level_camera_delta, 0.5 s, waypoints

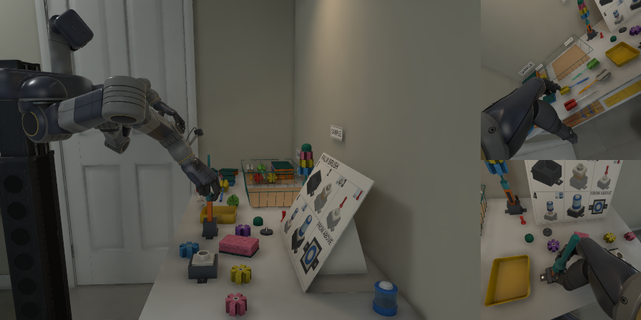R -109 306 1099, 6 90 43, 82 20 -54, 20, tips 12 30 124, 23 64 125, 6 66 126, -10 43 56, -22 42 51. L -325 134 1550, 0 100 0, -100 0 -3, 96, tips 15 12 123, 21 -106 124, 4 -106 125, -13 -107 122, -28 -104 102. Base. Camera 1204, 0 17 99, 100 2 0

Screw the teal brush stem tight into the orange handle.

R498501501500546500484t512522493i499490497m499485494r500499500l500500500 L500501501 B500500500
